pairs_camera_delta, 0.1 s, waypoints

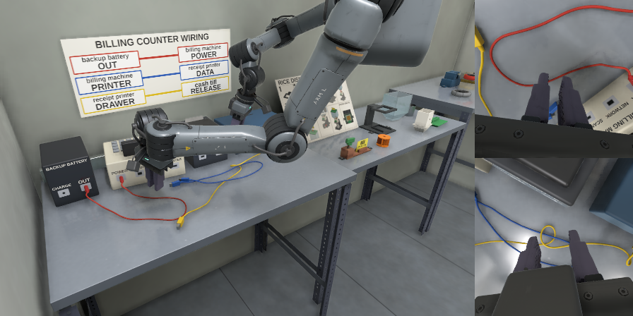R -8 -98 1090, -27 80 54, 36 -43 83, 40. L -239 74 875, -12 78 62, -85 -41 34, 16. Base. Camera 560, -1 -89 -46

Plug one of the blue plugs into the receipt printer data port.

R: position x=+0 y=+0 z=+0 rotation rx=+0.1 ry=+0.2 rz=+0.0 | L: position x=+12 y=-14 z=+54 rotation rx=-2.2 ry=+10.7 rz=+6.7 | base forward=+0 left=+0 turn_left=+0.0
